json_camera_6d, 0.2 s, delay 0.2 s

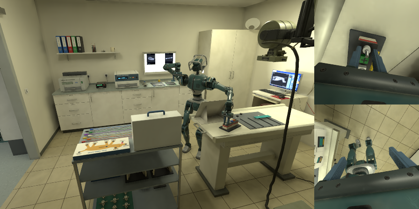R 273 -322 2213, 1 94 34, -77 -20 60, 110. L 744 194 1766, 1 94 34, -56 -27 78, 29. Base. Camera 876, -1 -94 -34
{"right": {"position": [0.273, -0.322, 2.213], "rotation": [-0.634, 0.270, -0.725, -0.774, -0.203, 0.600], "gripper": 0.110}, "left": {"position": [0.744, 0.194, 1.766], "rotation": [-0.826, 0.203, -0.526, -0.564, -0.274, 0.779], "gripper": 0.029}, "base": [0.000, 0.000, 0.000]}

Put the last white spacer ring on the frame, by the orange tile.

{"right": {"position": [0.274, -0.322, 2.213], "rotation": [-0.633, 0.270, -0.725, -0.774, -0.203, 0.600], "gripper": 0.110}, "left": {"position": [0.795, 0.148, 1.795], "rotation": [-0.750, 0.235, -0.619, -0.662, -0.246, 0.709], "gripper": 0.033}, "base": [0.000, 0.000, 0.000]}
